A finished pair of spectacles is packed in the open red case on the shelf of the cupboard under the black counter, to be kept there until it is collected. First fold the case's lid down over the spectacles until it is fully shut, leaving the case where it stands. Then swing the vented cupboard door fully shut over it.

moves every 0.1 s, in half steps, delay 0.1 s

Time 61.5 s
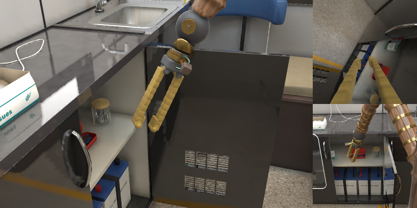C528 R485639472455588486417453470035

R425548543499534520500
R421536541501534521500
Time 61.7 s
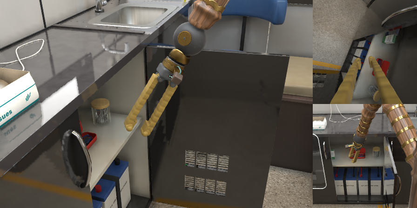C528 R477645477448585491417448481035

R417524540501534521500
R415516538501534521500
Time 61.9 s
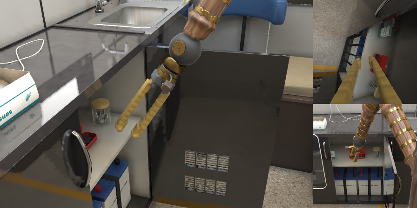C528 R469648481442582498419442492035

R415508538502532523500
R414498537503532524500
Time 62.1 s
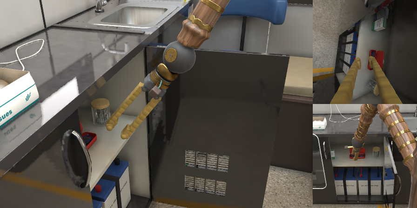C528 R460650486437577505423437502035

R418494533502530523500
R425490529502528523500
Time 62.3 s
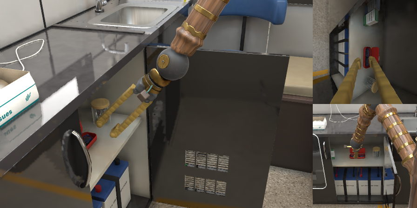C528 R451650490432572513428431510035

R437490523502524520500
R453492514501518516500
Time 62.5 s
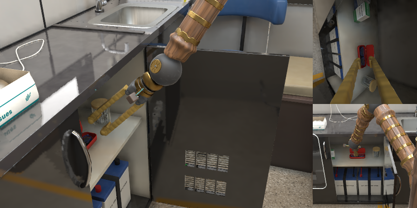C528 R443649493429568520434426516035

R470492506501510513500
R487494501501504507500
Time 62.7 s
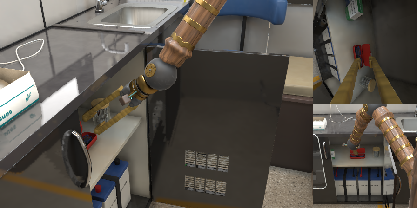C528 R439648494427564524439424520035

R497498500
hold
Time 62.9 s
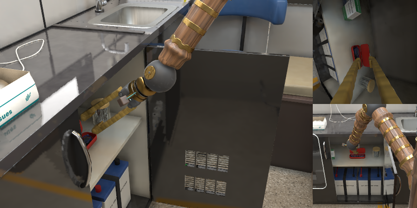C528 R438648494427563525440422520035

hold
R486506505
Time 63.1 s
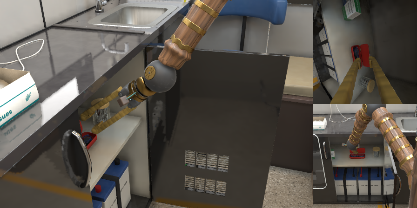C528 R438648494426563525440422520035

R461516514501500501500
R435526525
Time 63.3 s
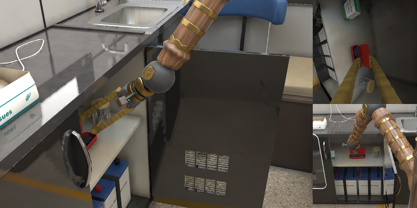C528 R436649495426563525440422520035

R418532533501500504500
R417534534
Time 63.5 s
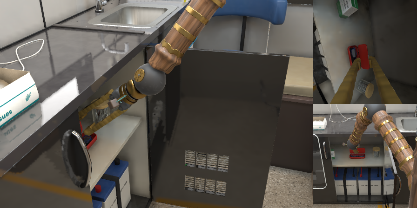C528 R428652498426563526441422520035

R428530529500500506500
R450522520
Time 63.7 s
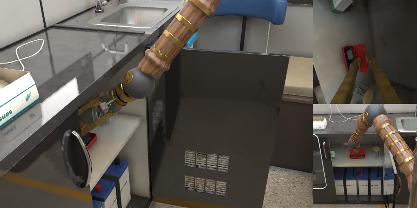C528 R419656501426562526442421520035

R473522509501498504500
R489520502
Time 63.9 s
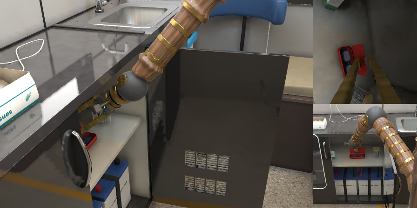C528 R415659503425561526442421520035

R496520501
R500514500501500504500
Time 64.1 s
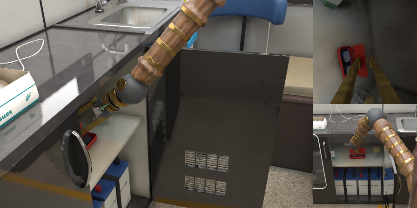C528 R414661503424560526443420519034

R503510500504500507500
R507504499505500514500
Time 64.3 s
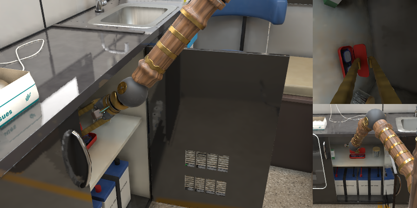C528 R414662503423559526444419519035

R511504498508500523500
R513504496512500530500
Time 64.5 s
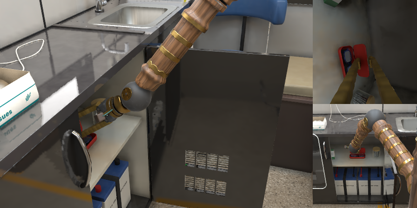C528 R415662503420553527450415517035

R513504493512500533500
R513504493509500530497
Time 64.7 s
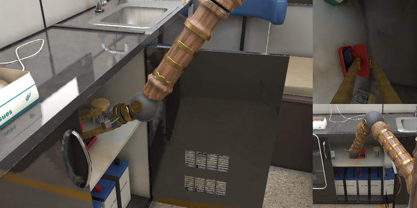C528 R416662503414542529460409513035

R514504495508500523500
R519504494504500507509
